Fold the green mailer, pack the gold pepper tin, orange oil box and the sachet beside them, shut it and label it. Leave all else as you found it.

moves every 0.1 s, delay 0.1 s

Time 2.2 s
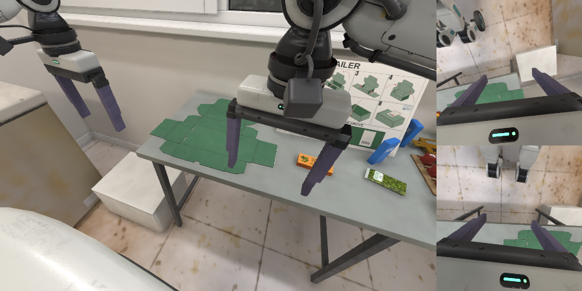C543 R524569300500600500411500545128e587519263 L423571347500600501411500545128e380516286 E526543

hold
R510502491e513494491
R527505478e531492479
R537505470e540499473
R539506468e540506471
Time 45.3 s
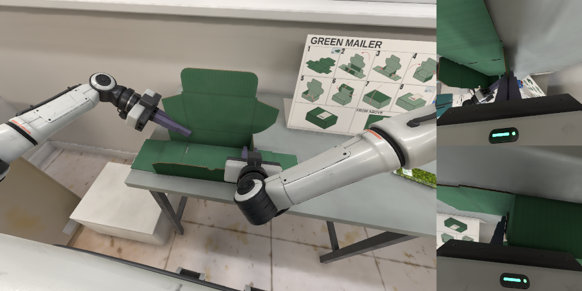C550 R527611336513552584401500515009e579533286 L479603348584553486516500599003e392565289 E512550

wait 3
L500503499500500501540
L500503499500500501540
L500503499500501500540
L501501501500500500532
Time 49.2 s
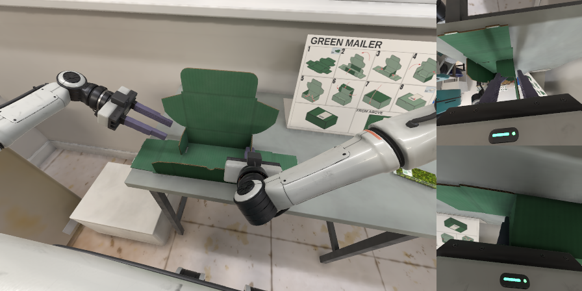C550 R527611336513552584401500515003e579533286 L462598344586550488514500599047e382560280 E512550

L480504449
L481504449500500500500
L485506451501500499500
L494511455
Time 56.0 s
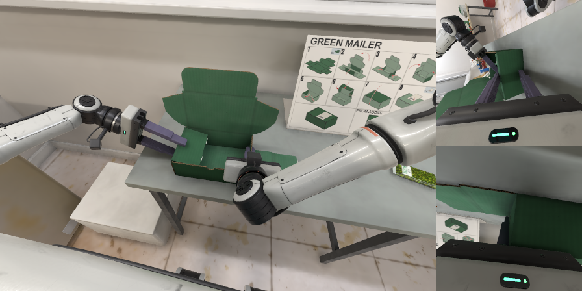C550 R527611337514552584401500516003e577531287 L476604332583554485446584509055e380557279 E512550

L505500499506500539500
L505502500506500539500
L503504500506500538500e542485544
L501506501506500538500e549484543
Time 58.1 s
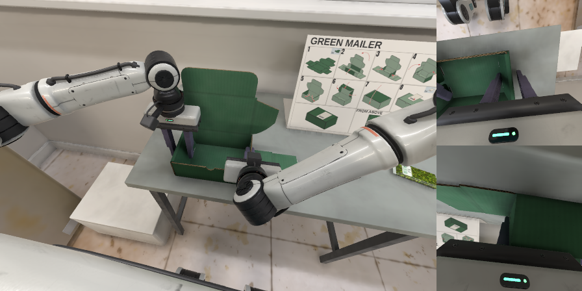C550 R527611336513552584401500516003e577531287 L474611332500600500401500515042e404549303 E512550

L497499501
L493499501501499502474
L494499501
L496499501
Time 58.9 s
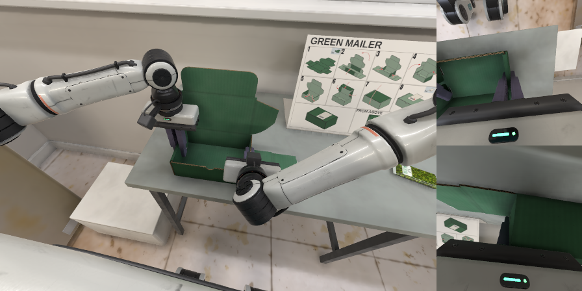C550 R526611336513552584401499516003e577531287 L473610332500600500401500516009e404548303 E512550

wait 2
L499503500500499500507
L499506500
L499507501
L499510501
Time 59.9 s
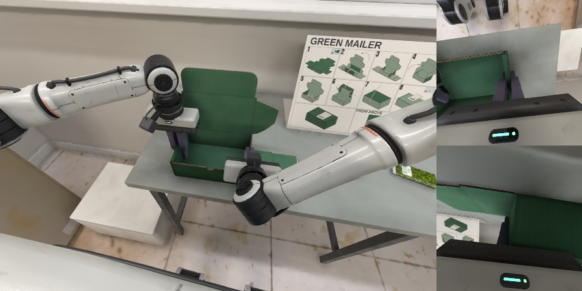C550 R526611337513552584401500516003e577531287 L473613333500600500401500516010e404550303 E512550

L499505500500499500500
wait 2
R501501500500500500540 L499504500500499500490
R501497499500500500540 L500503500
R499479491499500500540
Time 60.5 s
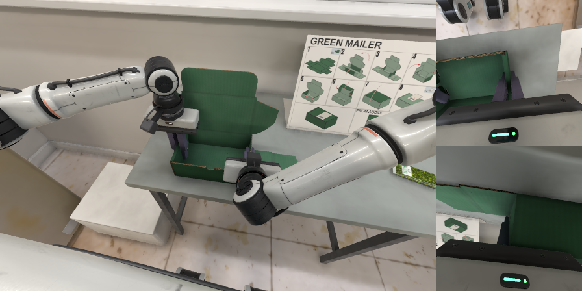C550 R526611336513552584401500516003e577531287 L473613333500600501401500516010e404550303 E512550

R498458483499500501540
R499451481497501503533
R503457482495504506500
R512475487490509513500
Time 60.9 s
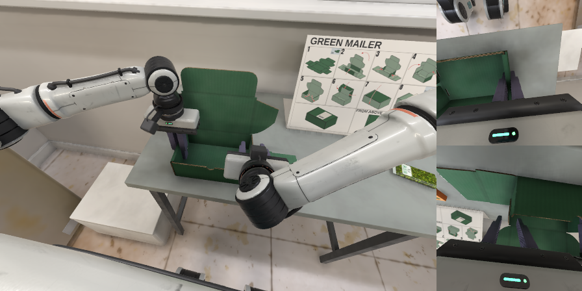C550 R526597330513554583401498517043e581521285 L473613333500600501401500515009e404550303 E512550

R520493492486514519500
R523501495484515522500
R522503495484515522500
R521503495484515522500
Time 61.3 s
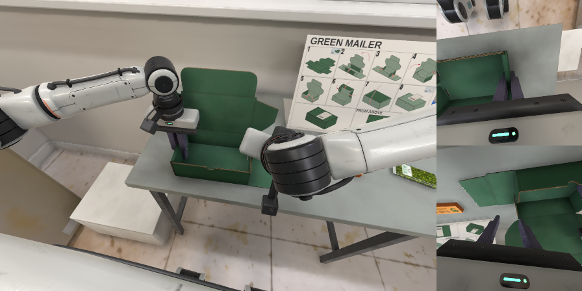C550 R535591325509575566411476540054e602519274 L473613333500600501401500515009e404550303 E512550

R521503495484515522500
R521502495484515522500
R520501495484515521500
R520501495484515521500
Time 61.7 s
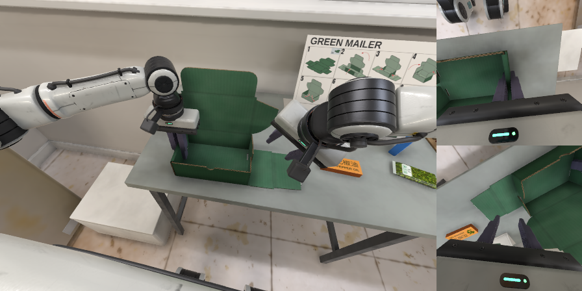C550 R543592323497588547431464563054e615522264 L473613333500600501401500515009e404550303 E512550

R520501495485515522500
R519501495484515522500
R519500496484515521500
R519499496484515521500
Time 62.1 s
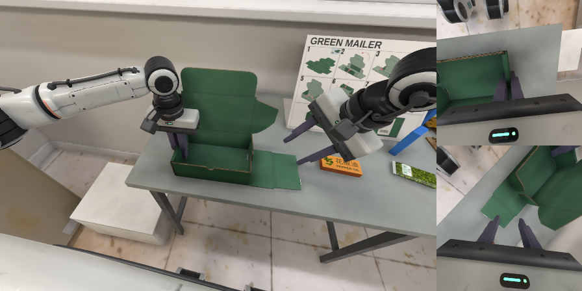C550 R552592321475593528461464585054e625528252 L473613333500600501401500515009e403550303 E512550

R519498496484515522500 L500503500499500500500
R519498496484515522500 L499503500499500497500
R519499496484515521500 L499503500498500494500
R517506497485515521500 L499503500498500493500
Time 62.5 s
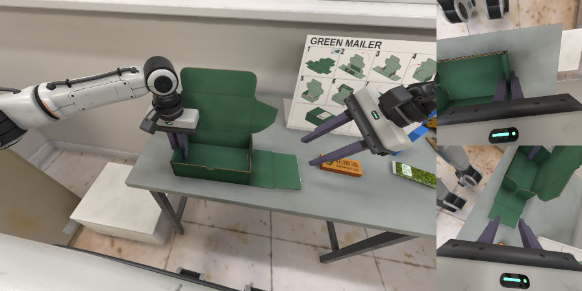C550 R561591319449585515493479597054e630534242 L473613333502600500401502515009e402550302 E512550

R515517499486514520500 L499503500498500493500
R508534500491508512500e500515498 L500503500498500493500
R496544501497503504500 L500502500498500493500
R477531503
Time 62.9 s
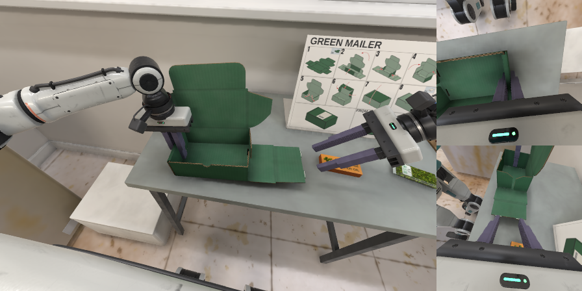C550 R567599318430571511515499599054e632541239 L473613333513599498402513516009e397551299 E512550

R466511505501499500500 L500503500499500498500
R473498504505496501500
R487494501509493503500
R494492499510491504500
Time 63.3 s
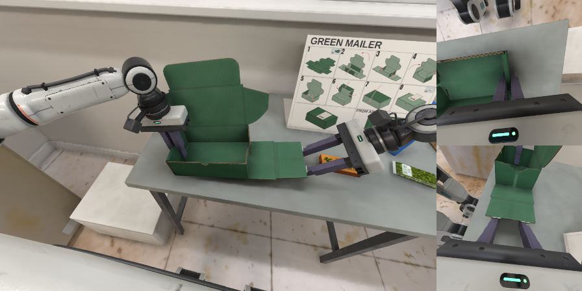C550 R556606320429570511513497599054e630545243 L473613333518598498403518516009e395551297 E512550

R494492499512490504500 L501503499500500501500
R492491499518486503500 L501503499500500504500
R491489499524481503500 L501503499500500506500
R489490500527479503500 L501503499500500507500
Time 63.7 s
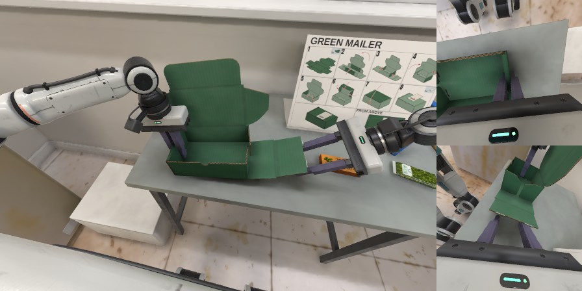C550 R553603319423563513496476597054e630547241 L473613333515599498402515516009e396551298 E512550

R486491501529479502500e498508501 L501503499501499508500
R483492502531479501500e497506504 L501503499501499508500
R481492504531480500500 L501503499501499507500
R480493504530481499500 L501503500500499505500
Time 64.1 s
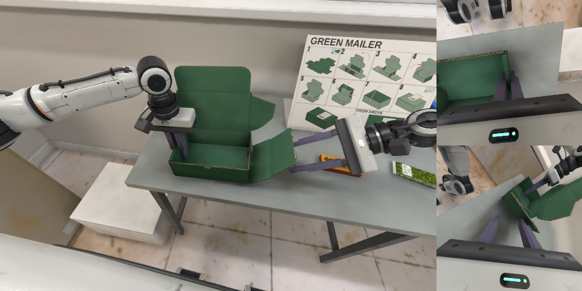C550 R547599319418555513470437572054e629551241 L473613333504600500401504516009e401551301 E512550

R479493505529482498500
R478494506527483498500
R477497506524485498500
R472504507517490499500
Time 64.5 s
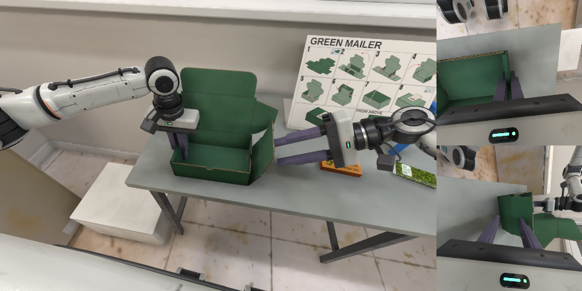C550 R538596322415551513454416527054e626555245 L473613333500600501401500516009e404550303 E512550

R467510507509495500500
R475513505504499502500
R487512503502500505500
R493513501501500506500
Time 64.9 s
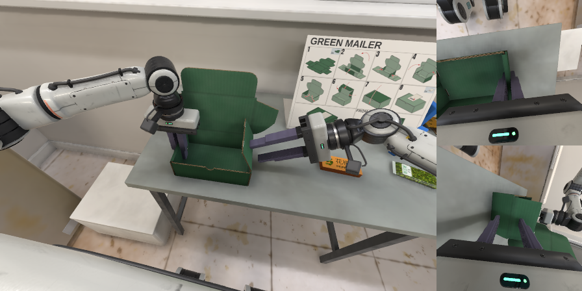C550 R525599325413547514454412507055e621562250 L473613333500600501401500516009e404550303 E512550

R493515501500500505500
R496516501499500503500
R498514500499500498500e499499503
R496508500497500484500
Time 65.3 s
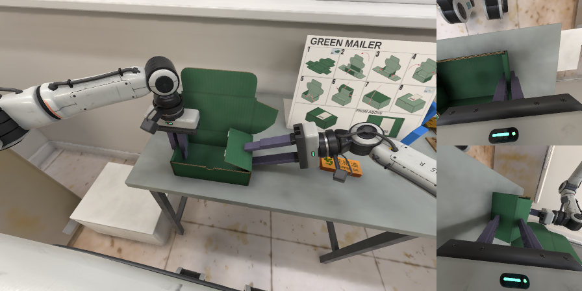C550 R523603325409540514460408506056e619566250 L473613333500600501401500516009e404550303 E512550

R494501500494500470500
R493498501494500463500
R494499501494500461500
R496501501494501461500 L501503499
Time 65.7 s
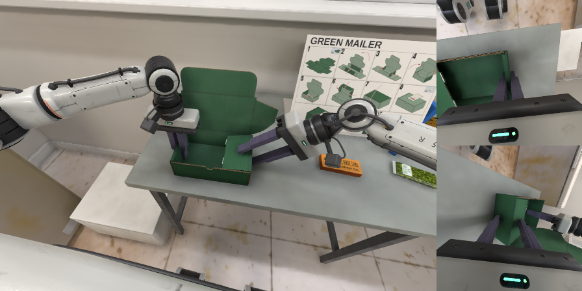C550 R521604325430571510430430511055e617549262 L473613333499600501401499516009e404550303 E512550

R497503502494501461500
R499505502494500462500
R500506501495501465500
R501504500497501478500
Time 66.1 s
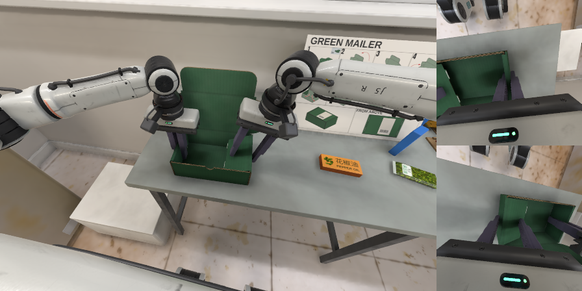C550 R519604325481598502403481515054e593530281 L473613333500600501401500515009e404550303 E512550

hold
hold
R505506500500500500488
R507511499
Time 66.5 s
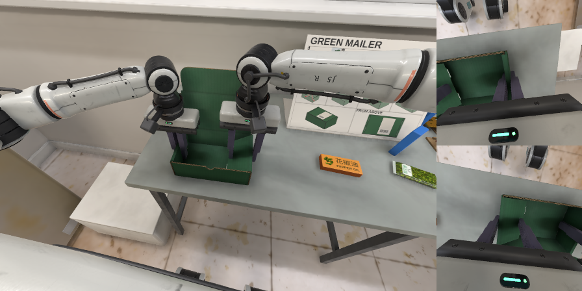C550 R519605325500600500401500515054e581526285 L473613333500600501401500515009e404550303 E512550

R508513499
R507511499
R505507500
R502504500
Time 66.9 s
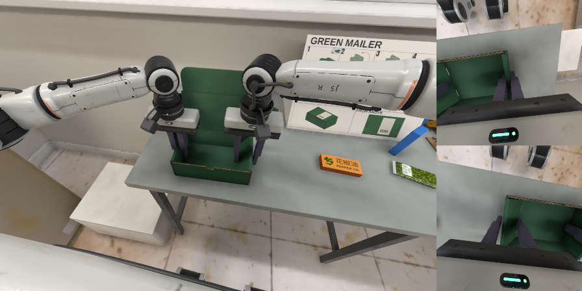C550 R522610325500600500401500515043e584529285 L473613333500600500401500515009e404550303 E512550

hold
hold
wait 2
R501500500500501500460
R502500500500501500460
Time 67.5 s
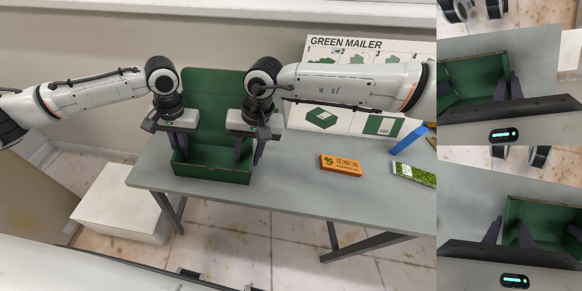C550 R522610325500600500401500516043e584529285 L473613333500600500401500515009e404550303 E512550

R504500500500500500460
R504499500
R503498500500500499471
Re496494501
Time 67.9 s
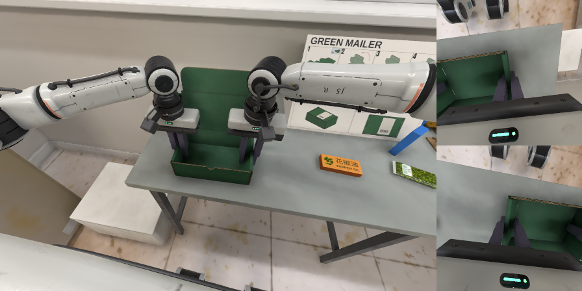C550 R523610325498600500401498516023e586529284 L473613333500600500401500515009e404550303 E512550

R502499500
hold
hold
hold
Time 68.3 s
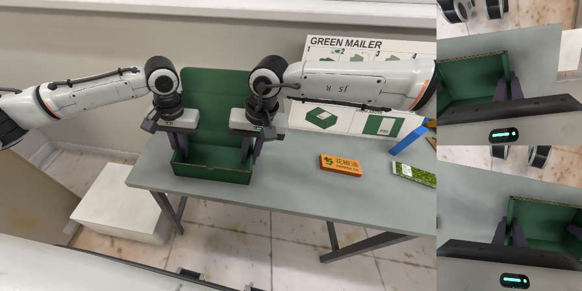C550 R524610325499600500401499516016e586527284 L473613333500600500401500515009e404550303 E512550

hold
hold
hold
hold
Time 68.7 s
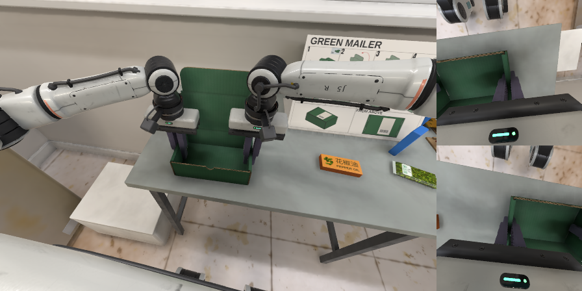C550 R524610325501600500401501516009e585527284 L473613333500600501401500515009e404550303 E512550

R497503500500500501497
R497506500
R497509500
R497512500
R497514500500500500507
R497516500
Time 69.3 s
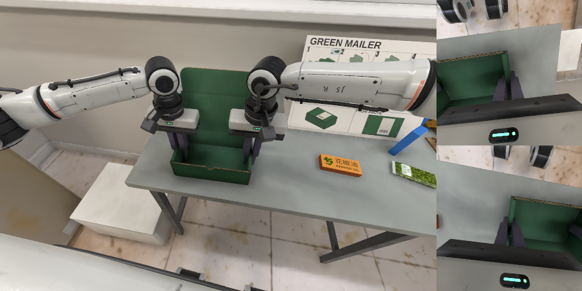C550 R524610325501600500401501515010e585528284 L473613333500600501401500515009e404550303 E512550

R497511500500501501507
hold
hold
hold
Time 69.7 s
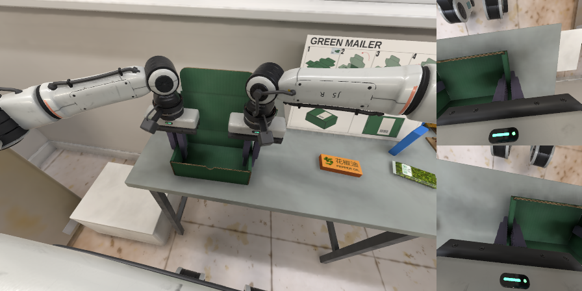C550 R524613325501600500401501516010e585529284 L473613333500600501401500515009e404550303 E512550

R497505500500500501514 L501503499499500500515
hold
R499501500500500500500
hold
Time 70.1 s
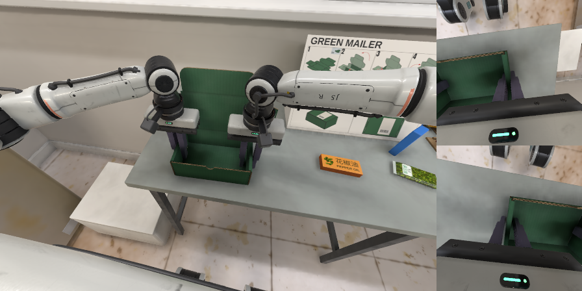C550 R523614325500600500401500516024e585530284 L473613333500600500401500515022e404550303 E512550

hold
hold
R500488500 L500487500
R500465500 L498465501e497482502
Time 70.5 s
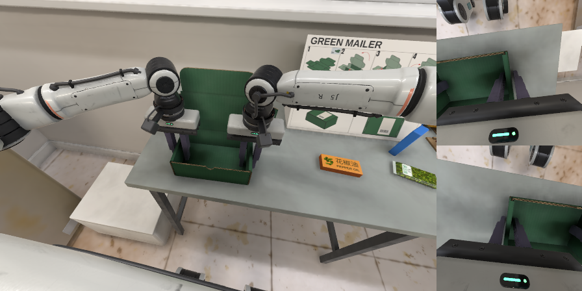C550 R523614324500600500401500516024e585530284 L473613332499600499401500515024e404551303 E512550

R503456499 L494457501
R508463499 L489464502
R509481499 L490481502500501500500
R505498499 L495498501
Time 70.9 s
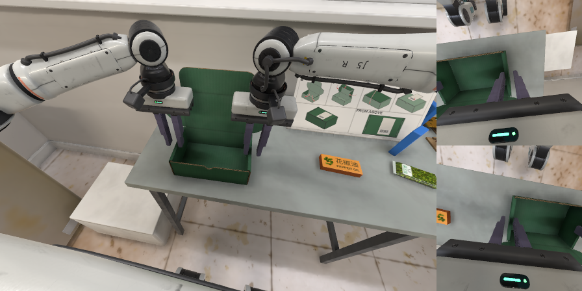C550 R525597325500600501401499516025e587522282 L470597333500600500401500516025e402543303 E512550

R504508499 L496508500
R503511500 L496511500
R503509500 L496509501500499501500
hold
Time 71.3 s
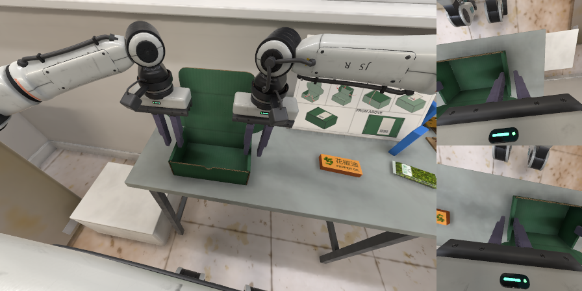C550 R525599324499600501401499516025e588522282 L470599333501600500401501516026e401544303 E512550

R504496500 L497496501
R504479500 L497479501
R504475500 L497474501
R504487500 L497487500
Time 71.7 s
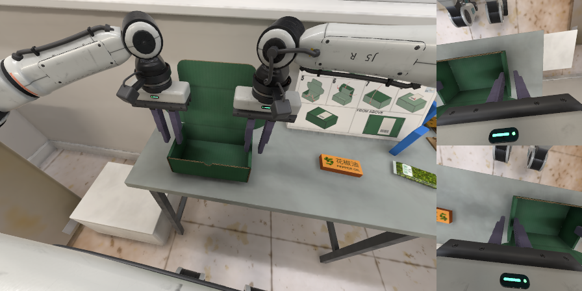C550 R525593324499600501401499516025e588521282 L470593333501600500401501516026e401542303 E512550

L497498501
hold
hold
hold
hold
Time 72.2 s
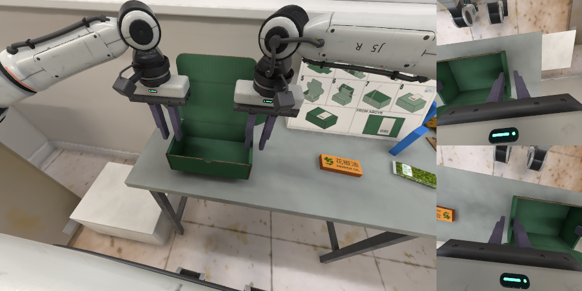C550 R525592324499600501401499516025e588519281 L470592333501600500401501516026e402541303 E512550

R503510500 L497510501
R503519500 L497519500
R504521499 L496520500
R503517500 L497516501
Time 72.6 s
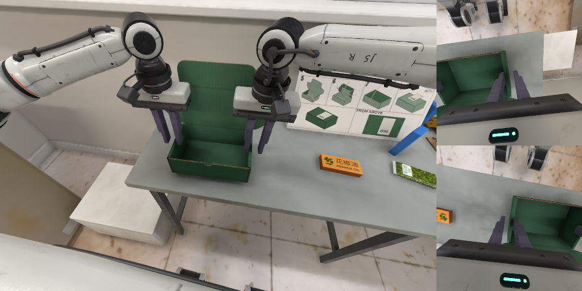C550 R525596324499600500401499516025e588521282 L470596333501600500401501516026e401543303 E512550

R501510500 L499510500
R499505501 L502506500
R498502501 L504502500
R496498501 L505497499
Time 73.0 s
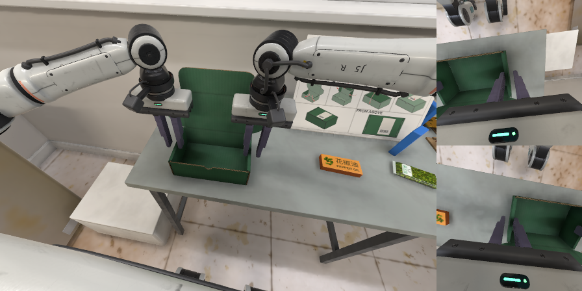C550 R525600324500600500401500516024e587523283 L470600333500600500401500516024e402545303 E512550

R496484501 L503484499
R498473500 L501474500
R500480499 L501481500
R501494500 L501494500
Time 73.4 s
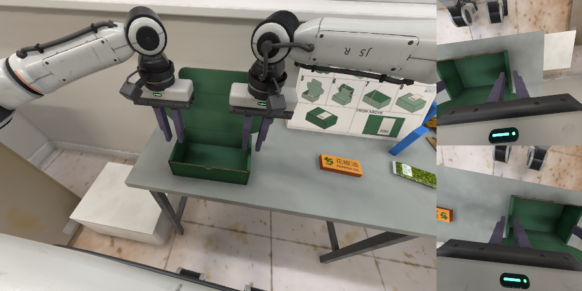C550 R524592325500600501401500516024e586520283 L471592333500600500401500516024e403542304 E512550

hold
hold
R506507499 L493506501
R511513498e509503497 L487512502e489501493
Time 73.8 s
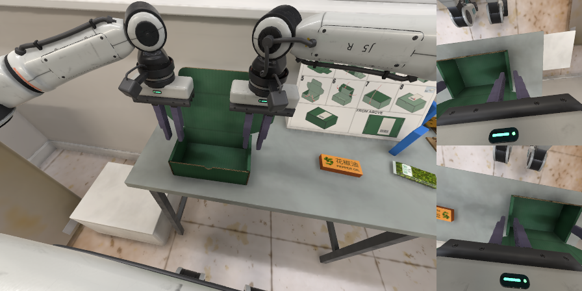C550 R524592325500600500401500516024e586519282 L471592333500600500401500516024e404542304 E512550

R508515499e507504498 L490515502
R503513500e502504500 L497513500
R501512500 L500512499
R501510500 L499512500
